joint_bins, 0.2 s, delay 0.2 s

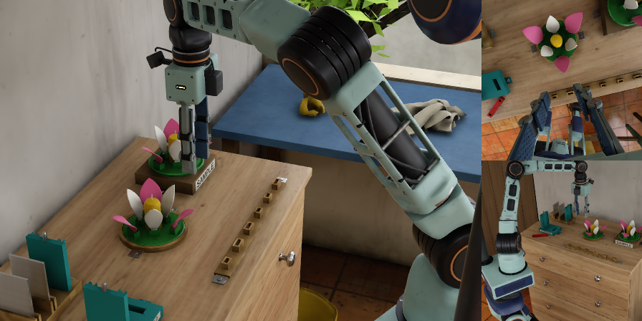R joints -57 34 -68 87 32 81 139, 513 96 205, -1 0 -100, 46 -89 0, 48. Torso joints 399. Base. Camera -387 826 853, 63 -59 -50, -68 -73 0

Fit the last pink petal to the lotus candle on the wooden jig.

done
